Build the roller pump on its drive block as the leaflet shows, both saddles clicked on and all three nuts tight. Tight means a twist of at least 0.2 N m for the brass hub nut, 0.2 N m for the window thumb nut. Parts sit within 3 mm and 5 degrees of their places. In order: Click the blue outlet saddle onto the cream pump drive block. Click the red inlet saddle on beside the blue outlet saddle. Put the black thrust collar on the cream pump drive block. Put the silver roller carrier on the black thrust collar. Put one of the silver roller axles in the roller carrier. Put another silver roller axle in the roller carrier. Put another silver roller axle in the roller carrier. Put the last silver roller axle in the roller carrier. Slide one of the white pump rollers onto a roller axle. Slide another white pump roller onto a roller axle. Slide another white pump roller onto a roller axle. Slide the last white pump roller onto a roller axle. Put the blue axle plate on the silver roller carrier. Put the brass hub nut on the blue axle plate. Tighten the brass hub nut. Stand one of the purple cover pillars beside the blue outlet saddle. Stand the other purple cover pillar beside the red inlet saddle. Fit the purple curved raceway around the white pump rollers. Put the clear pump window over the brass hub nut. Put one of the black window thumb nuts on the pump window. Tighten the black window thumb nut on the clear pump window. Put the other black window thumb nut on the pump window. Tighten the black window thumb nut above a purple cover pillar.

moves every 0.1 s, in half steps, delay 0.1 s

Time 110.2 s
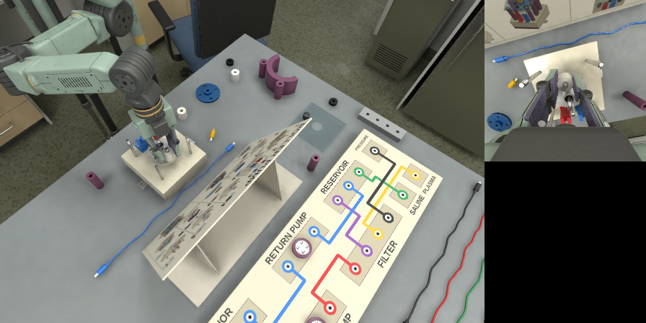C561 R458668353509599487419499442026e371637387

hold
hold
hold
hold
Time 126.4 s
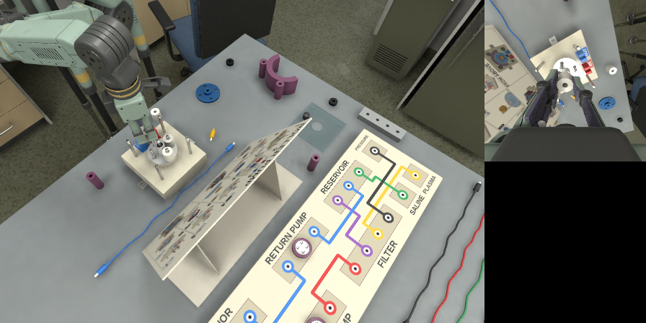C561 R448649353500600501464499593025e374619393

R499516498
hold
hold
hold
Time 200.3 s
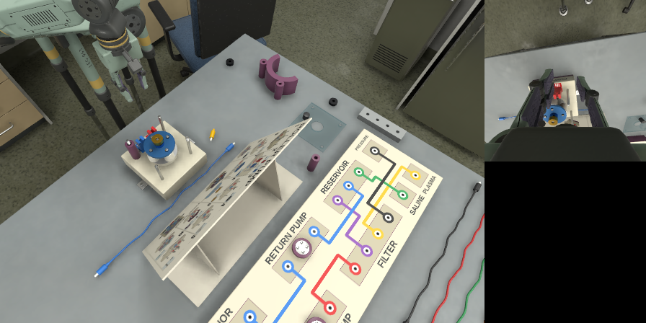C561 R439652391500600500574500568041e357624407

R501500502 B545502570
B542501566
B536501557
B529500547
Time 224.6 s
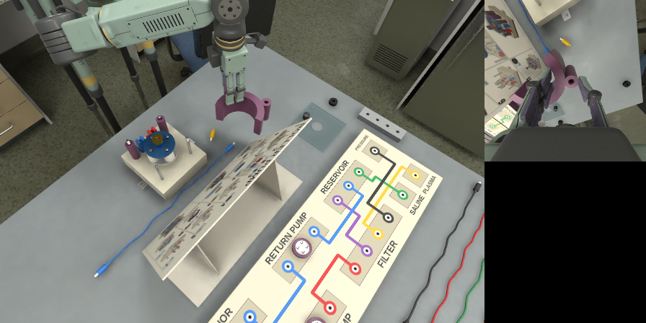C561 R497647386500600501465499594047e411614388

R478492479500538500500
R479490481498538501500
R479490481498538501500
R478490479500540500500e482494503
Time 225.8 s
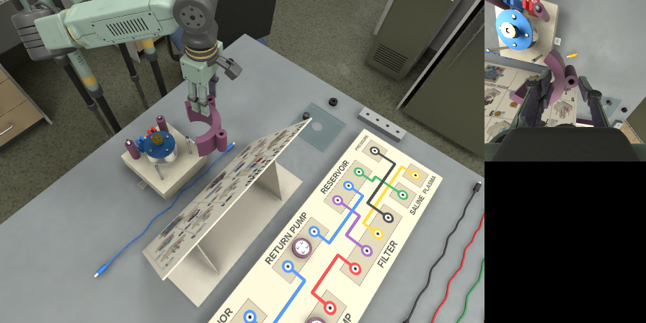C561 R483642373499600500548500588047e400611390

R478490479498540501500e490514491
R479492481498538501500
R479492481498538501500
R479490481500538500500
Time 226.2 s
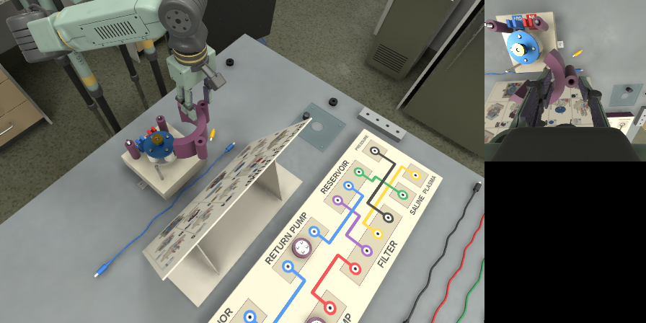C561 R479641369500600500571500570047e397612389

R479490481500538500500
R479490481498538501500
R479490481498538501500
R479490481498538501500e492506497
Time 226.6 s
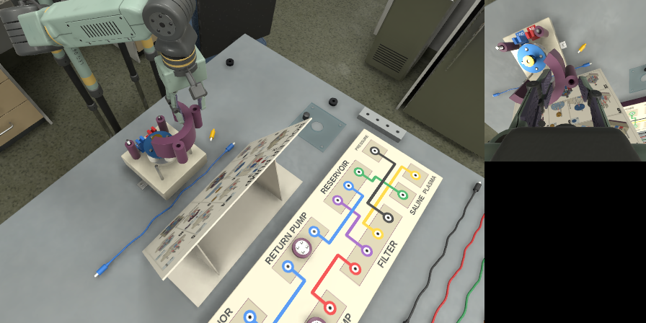C561 R474639364500600500588500547047e394610391

R479492481498536501500e494514492
R488494488500522500500
hold
hold
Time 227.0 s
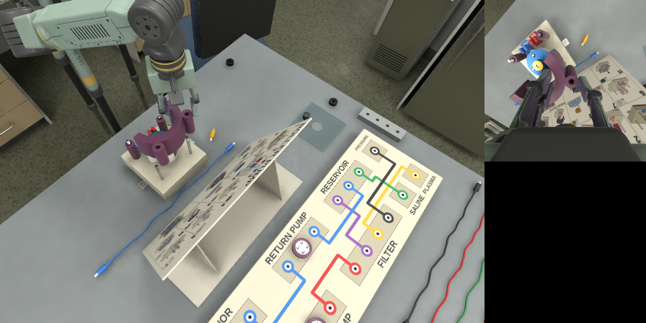C561 R470638361500600500597500524047e393611390

R500500500498500501500
hold
R497498499498502501500
R493496494501514502500
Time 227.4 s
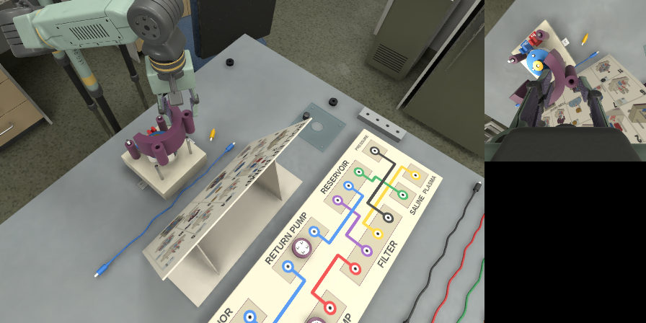C561 R470638361500600500597500524047e392611390

R486498488501524502500
R489506489500520500500
R493512494498512501500
R497510497498506501500
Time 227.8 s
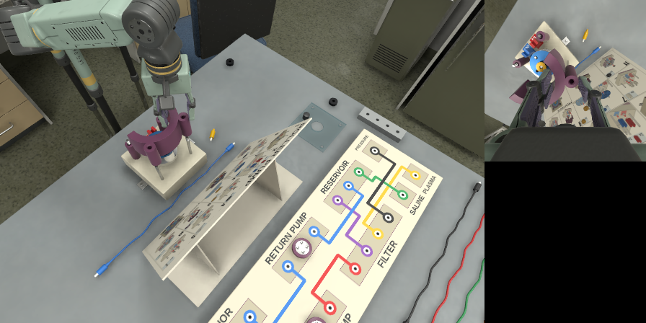C561 R469638359500600501599500512047e391611391

hold
hold
hold
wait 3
R500506500
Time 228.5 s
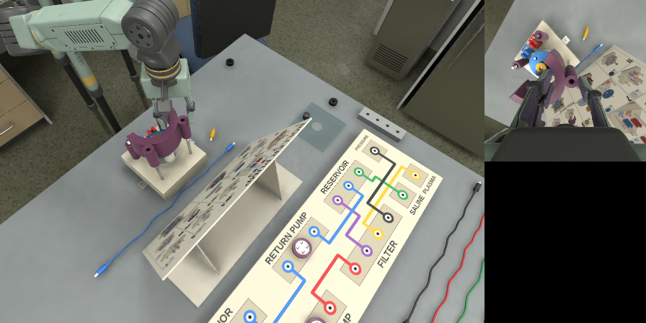C561 R468640358500600500600500509047e390611391

R500514500501500502500
R500518500
R500518500
R498516501
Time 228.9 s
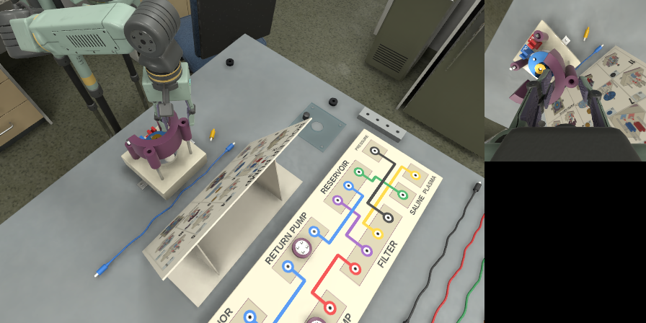C561 R468643358500600501600500509047e390612390

R499514503
R500508500
R500502500
hold
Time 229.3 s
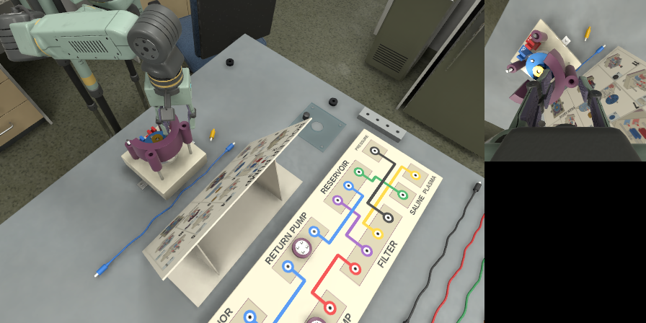C561 R468646359499600501600501509047e389614390

hold
R500510500
R500524500
R500544500
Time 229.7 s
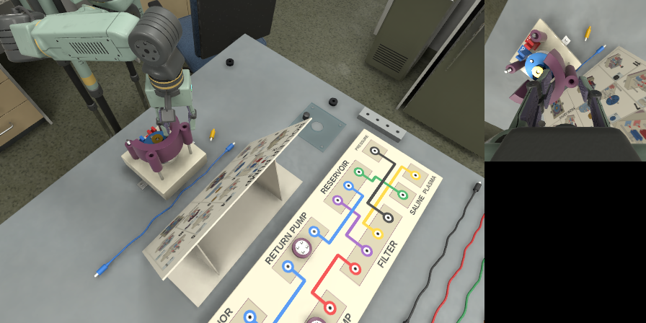C561 R468648359499600501600501509047e389614390

R500556500
R500556500
R500546500
R498530501
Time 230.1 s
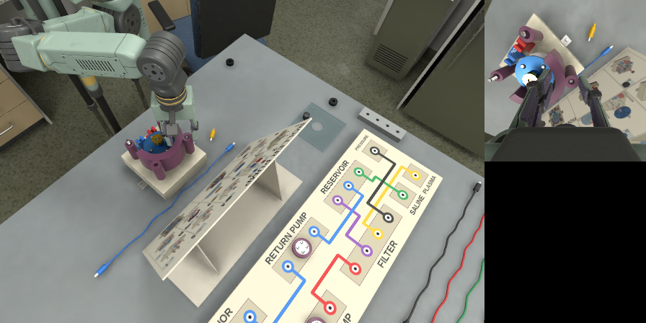C561 R468659359499600501600500509047e386619388

R500516500
R500506500
hold
hold
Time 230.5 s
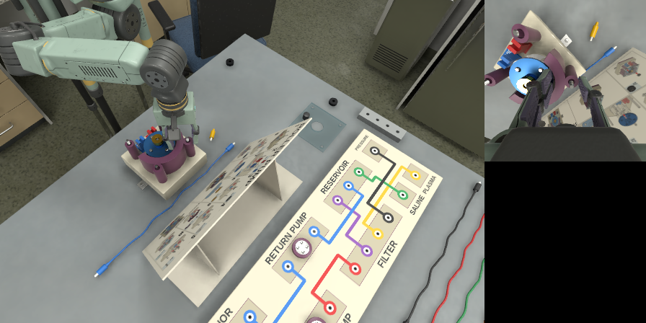C561 R468663359499600500600501509047e385621387

R500502500500500500510
R500502500500500500504
hold
hold
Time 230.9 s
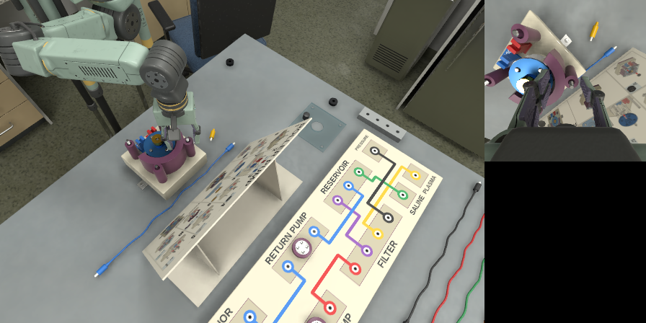C561 R468663359500600501600500509053e385621387

hold
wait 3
R500480500
R503458501500498500500
R514438507500490500500
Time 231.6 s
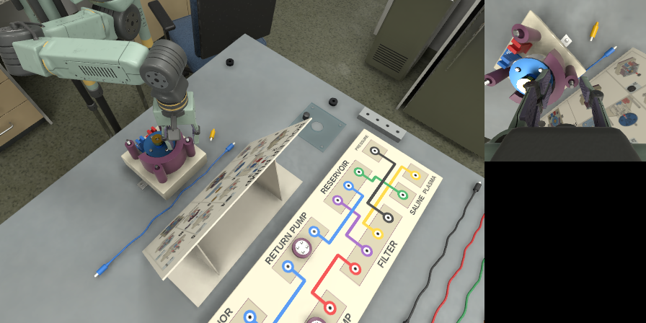C561 R468662358499600501600501509051e385620387

R529432512500480500486
R541450520500470500500
R546480522500464500500
R550502522500462500500
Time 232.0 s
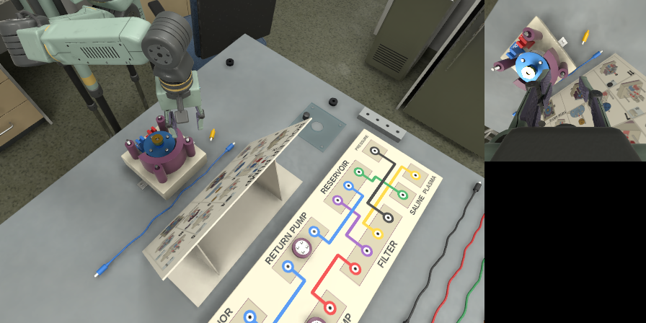C561 R473649361499600501598500522046e392615388

R550512521500462500500
R549516523500462500500
R549516523500462500500
R550516522499462498500
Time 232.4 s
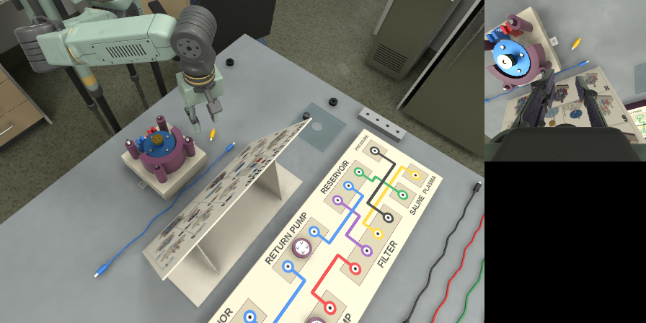C561 R484651366499600501588501548037e401617386

R550516522499462498500
R549516523500462500500
R549516523500462500500
R548516521500462500500
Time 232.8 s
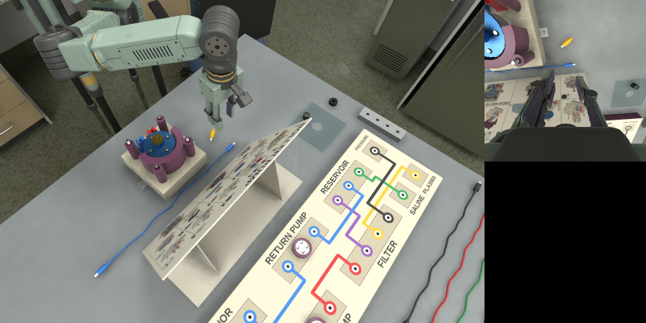C561 R495654371499600500570501571037e410620384

R548514521499462498500
R549514523501462497500
R549516523502462499500
R549516523500462500500
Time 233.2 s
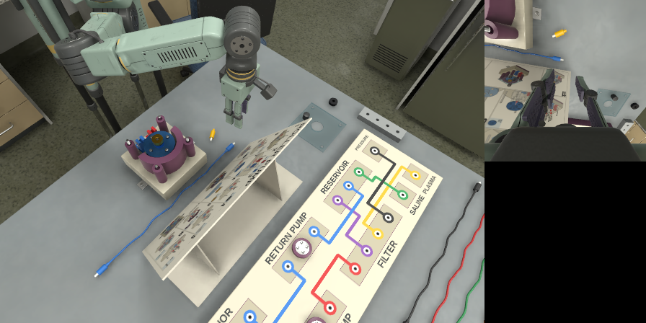C561 R505657375500600500548500588037e419623384

R549516523499464498500
R549516523499464498500
R550516522500462500500
R550514522500462500500
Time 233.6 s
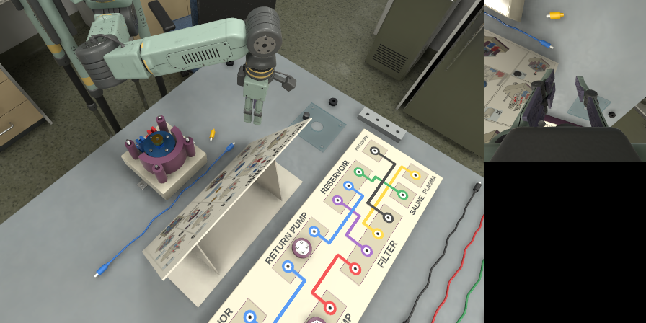C561 R515661380500600500522500598037e429626385

R549514523499462498500
R548516521499462498500
R548516521499464498500
R549516523500462500500
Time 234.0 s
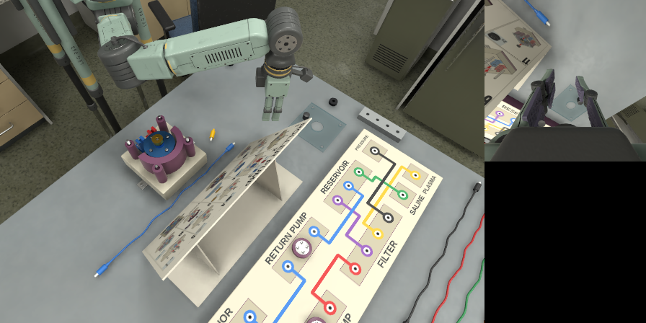C561 R526664385500600500493500600037e440628388

R549514523500462500500
R550516522499462498500
R550516522499462498500
R549516523499462498500
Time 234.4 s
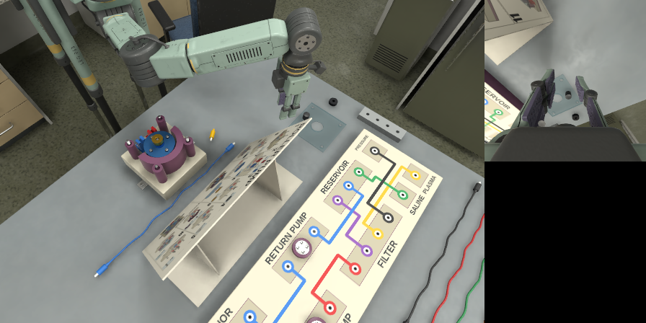C561 R536667390500600500466500594037e450631392

R549516523500462500500
R550516522500462500500
R548516521499464498500
R546518522499464498500
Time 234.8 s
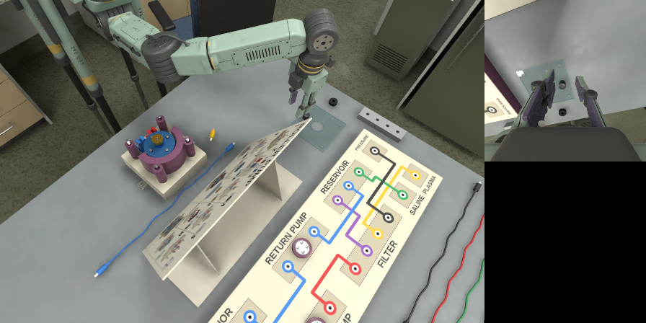C561 R546670394499600500444499583037e460633398

R540518518499468498500
R527520513500480500500
R514520507500490500500
R505514502
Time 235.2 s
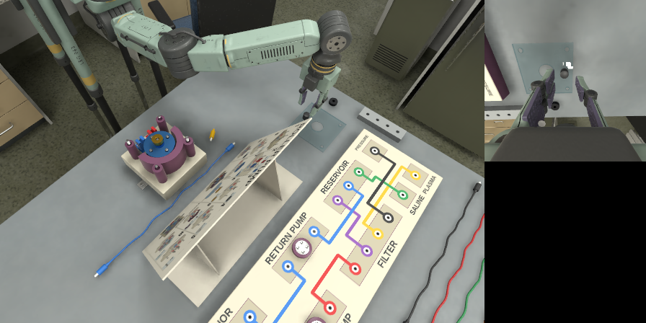C561 R555675399500600500425499566037e468635404

R503506501499498498500
hold
hold
hold
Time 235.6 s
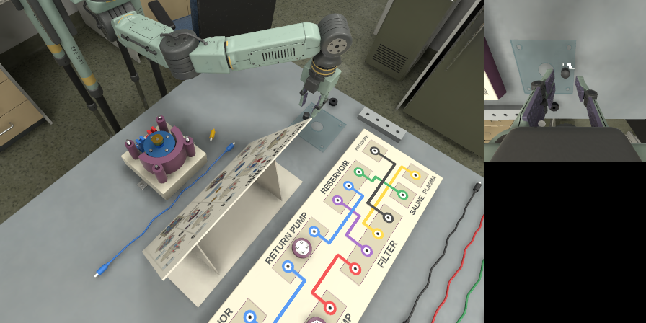C561 R556677399500600500423500564037e468636404

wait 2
R500512500
R500528500
R500544500
R500548500
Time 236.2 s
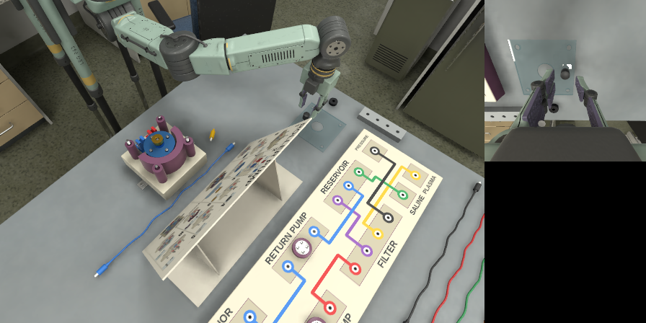C561 R556679399500600500423500564037e468638403

R500540500
R500526500
R500512500
hold
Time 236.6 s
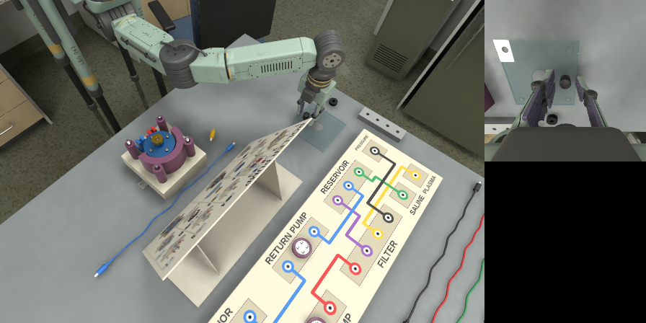C561 R556688399500600500423500564037e467642401

hold
R500500500500502500463
hold
hold
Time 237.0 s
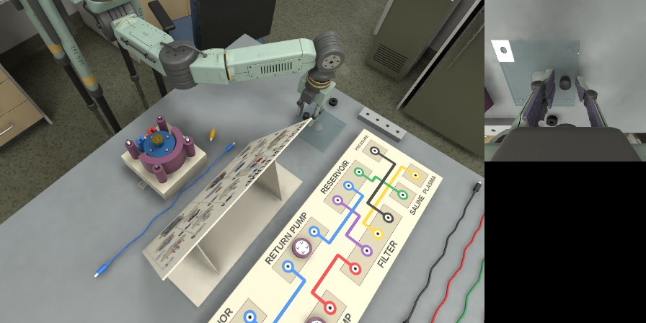C561 R556688399500600500424500565036e467642400

hold
hold
hold
hold
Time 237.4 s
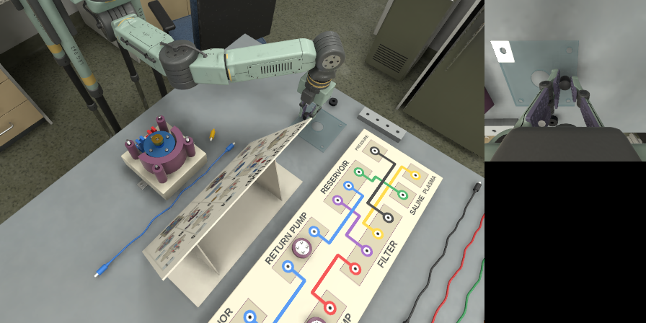C561 R556688399500600500424500565018e467642400

hold
hold
hold
R500482500
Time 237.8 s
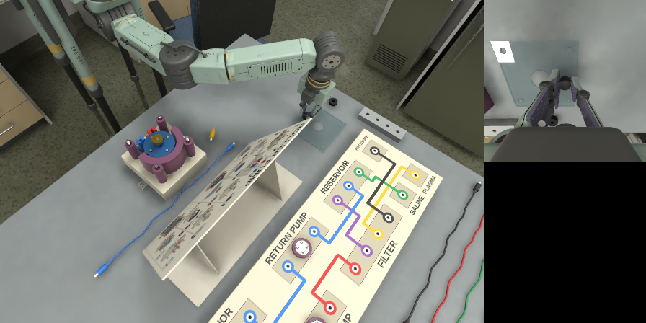C561 R556688399500600500424500565018e467642400

R498460501
R488430503
R472412505
R451410507
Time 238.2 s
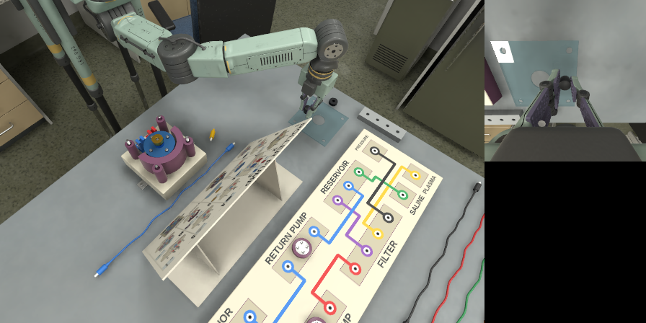C561 R554678399500600500424500565018e466638401

R433416510
R422424511
R417432508
R412438502
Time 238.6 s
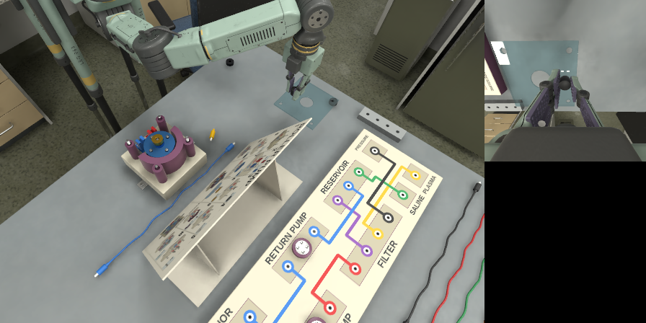C561 R540660401501600499424501565018e456629396

R407444495
R403454486e424488469
R400464478
R399472470
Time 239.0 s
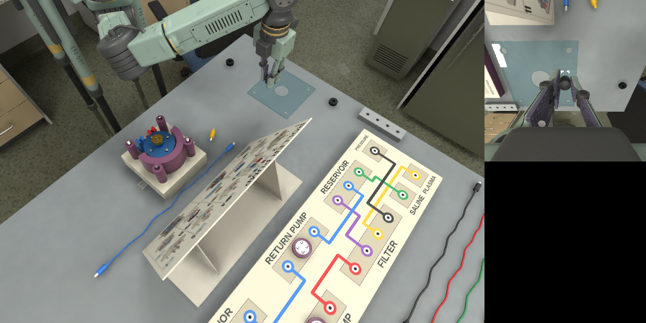C561 R520649400501600499424501565018e439623390

R399478464
R400488457e397482486
R400496452e393482492
R402498452
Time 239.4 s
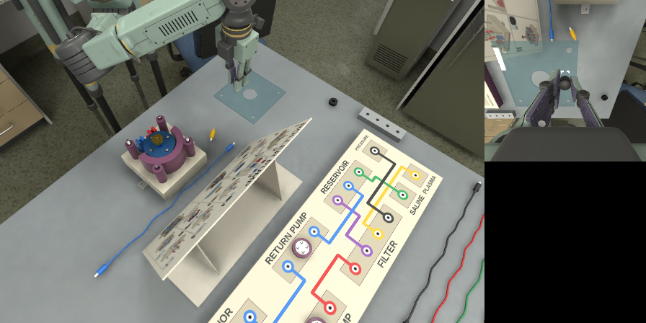C561 R499646392501600500424501565018e419622385

R404500451
R404500451e404492509
R404500451e403488516
R402498452
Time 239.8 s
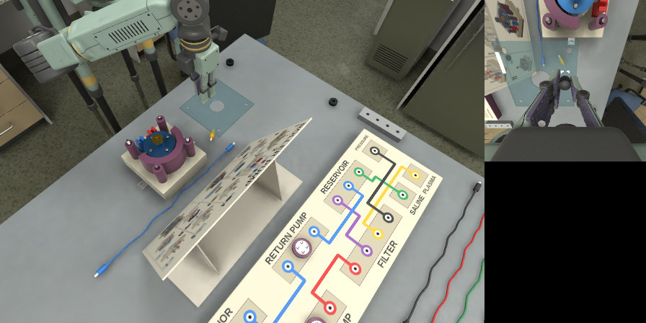C561 R478646381500600500424500565018e398621384

R404500451e415502520
R403500449e415492531
R407500452e425498529
R414506455e435506525
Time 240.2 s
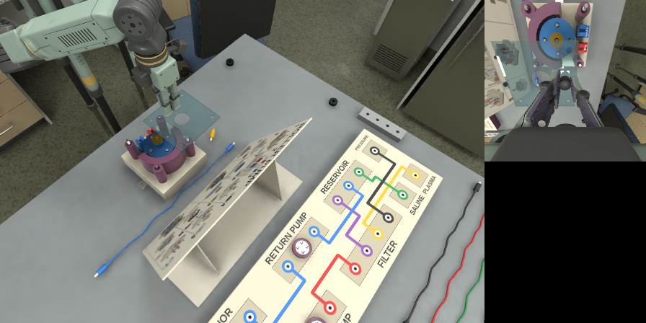C561 R457646371501600500424500565018e379621389

R426514461e439498530
R453520476e460496523
R478522489
R495516498
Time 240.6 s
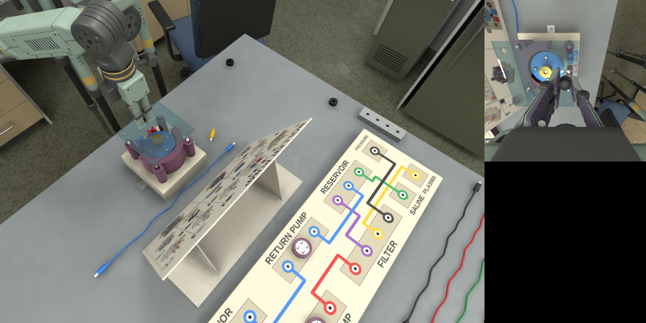C561 R444649364500600500424500565018e366621394

hold
hold
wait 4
R502510499
R502520499500502500500
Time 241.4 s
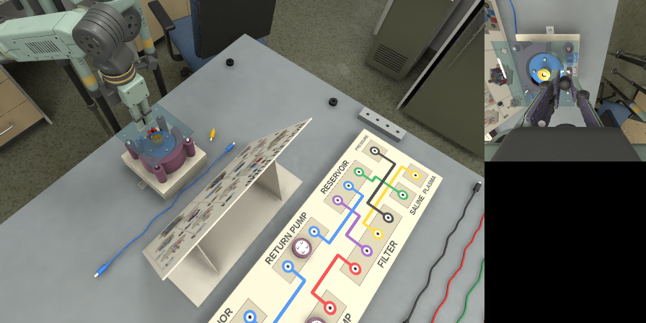C561 R444650364500600500424500565018e365622394

R500524500
R500522500
R500522500
R500522500
